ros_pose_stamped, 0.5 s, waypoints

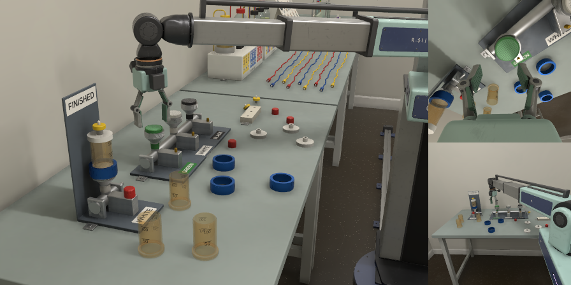R 486 -751 145, 0 0 -100, -79 61 0, 65. Base. Camera 1538 -229 560, -88 -30 -38, -32 95 0
pose: {position: {x: 0.4856, y: -0.7514, z: 0.1445}, orientation: {x: -0.442, y: 0.897, z: 0.000, w: 0.001}}
gripper: {position: 0.0654}
base: {forward: 0.0000, left: 0.0000, turn_left: 0.000}

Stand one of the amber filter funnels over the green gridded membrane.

pose: {position: {x: 0.6837, y: -0.6647, z: 0.1401}, orientation: {x: -0.612, y: 0.791, z: 0.001, w: -0.003}}
gripper: {position: 0.0653}
